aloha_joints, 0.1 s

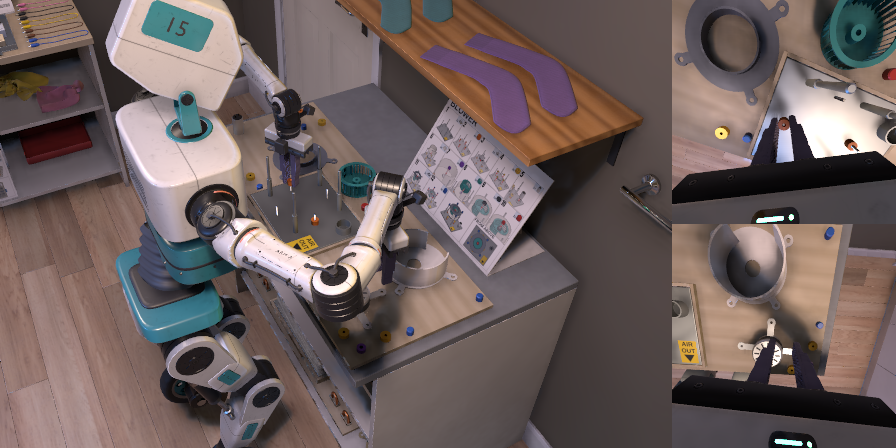R joints 117 72 -112 119 -81 89 -130, 380 -330 946, 0 0 -100, -8 -100 0, 31. L joints 104 42 -113 122 -88 73 -73, 371 161 864, 0 0 -100, 50 -86 0, 20. Torso joints 334. Base. Camera -227 -1247 2142, 34 64 -69, 89 -46 0
[1.816, 0.740, -1.975, 2.123, -1.538, 1.275, -1.273, 0.15, 2.041, 1.253, -1.951, 2.073, -1.412, 1.561, -2.268, 0.24, 0.334, 0.000, 0.000, 0.000]

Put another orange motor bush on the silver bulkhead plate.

[1.803, 0.738, -1.982, 2.121, -1.554, 1.265, -1.270, 0.01, 2.041, 1.253, -1.951, 2.073, -1.412, 1.561, -2.268, 0.24, 0.334, 0.000, 0.000, 0.000]
